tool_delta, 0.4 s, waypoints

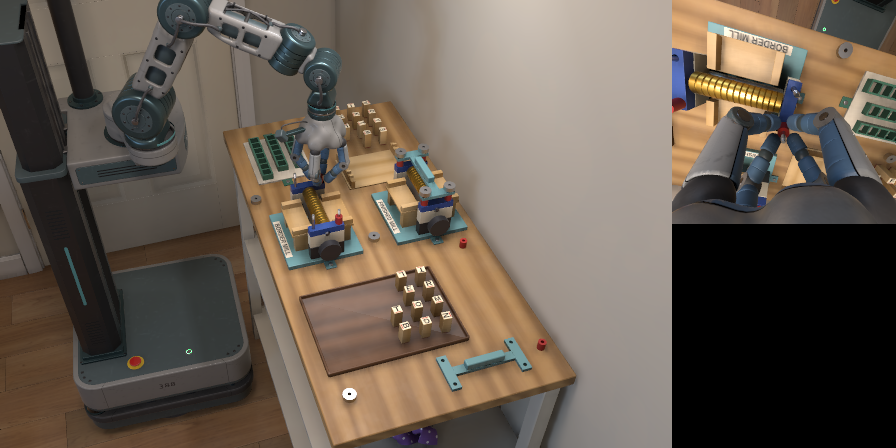R -37 1027 1282, -4 100 -3, 23 4 97, 19, tips 0 -19 156, 19 0 157, 0 19 157, -19 0 157. Base. Camera 1141, 0 68 74, 100 0 0

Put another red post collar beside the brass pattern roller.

R521501451499499497515t500493501i508500501m500508501r493500501 B500500500
